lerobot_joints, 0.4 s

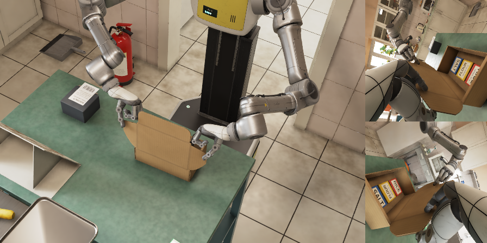R joints 69 51 -63 89 113 -39 -75, 751 -85 1014, 48 29 -83, -22 95 21, 27, tips 14 21 134, 17 80 136, 7 47 80, -11 44 71. L joints 47 41 -21 87 93 -71 -78, 750 189 1016, 48 -28 -83, 22 96 -20, 27, tips 14 -20 134, 17 -80 136, 6 -47 81, -11 -44 71. Torso joints 753. Base. Camera 1736 526 2362, -61 -25 -75, -43 90 5
{"right_j1.pos": 68.9, "right_j2.pos": 50.6, "right_j3.pos": -63.4, "right_j4.pos": 89.0, "right_j5.pos": 112.9, "right_j6.pos": -38.9, "right_j7.pos": -74.6, "right_grip.pos": 26, "right_thumb_x.pos": 13.7, "right_thumb_y.pos": 20.7, "right_thumb_z.pos": 134.2, "right_index_x.pos": 16.8, "right_index_y.pos": 80.3, "right_index_z.pos": 135.7, "right_middle_x.pos": 6.8, "right_middle_y.pos": 46.6, "right_middle_z.pos": 80.5, "right_ring_x.pos": -10.8, "right_ring_y.pos": 43.5, "right_ring_z.pos": 71.3, "left_j1.pos": 47.0, "left_j2.pos": 41.3, "left_j3.pos": -20.7, "left_j4.pos": 86.9, "left_j5.pos": 93.1, "left_j6.pos": -71.0, "left_j7.pos": -78.3, "left_grip.pos": 26, "left_thumb_x.pos": 13.6, "left_thumb_y.pos": -20.4, "left_thumb_z.pos": 134.4, "left_index_x.pos": 16.5, "left_index_y.pos": -80.4, "left_index_z.pos": 135.9, "left_middle_x.pos": 6.5, "left_middle_y.pos": -47.3, "left_middle_z.pos": 80.6, "left_ring_x.pos": -11.0, "left_ring_y.pos": -43.6, "left_ring_z.pos": 71.3, "t1.pos": 752.9, "forward.pos": 0.0, "left.pos": 0.0, "turn_left.pos": 0.0}

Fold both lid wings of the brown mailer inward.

{"right_j1.pos": 75.0, "right_j2.pos": 55.0, "right_j3.pos": -79.6, "right_j4.pos": 100.0, "right_j5.pos": 87.6, "right_j6.pos": -20.4, "right_j7.pos": -36.0, "right_grip.pos": 25, "right_thumb_x.pos": 14.2, "right_thumb_y.pos": 21.1, "right_thumb_z.pos": 134.2, "right_index_x.pos": 16.4, "right_index_y.pos": 80.3, "right_index_z.pos": 135.7, "right_middle_x.pos": 6.8, "right_middle_y.pos": 47.2, "right_middle_z.pos": 80.3, "right_ring_x.pos": -10.8, "right_ring_y.pos": 43.5, "right_ring_z.pos": 71.7, "left_j1.pos": 42.9, "left_j2.pos": 43.0, "left_j3.pos": -22.8, "left_j4.pos": 97.1, "left_j5.pos": 81.6, "left_j6.pos": -61.8, "left_j7.pos": -58.3, "left_grip.pos": 25, "left_thumb_x.pos": 14.0, "left_thumb_y.pos": -21.9, "left_thumb_z.pos": 134.3, "left_index_x.pos": 15.7, "left_index_y.pos": -80.3, "left_index_z.pos": 134.9, "left_middle_x.pos": 6.4, "left_middle_y.pos": -47.6, "left_middle_z.pos": 81.2, "left_ring_x.pos": -11.0, "left_ring_y.pos": -43.6, "left_ring_z.pos": 71.3, "t1.pos": 750.2, "forward.pos": -0.1, "left.pos": 0.2, "turn_left.pos": 0.0}
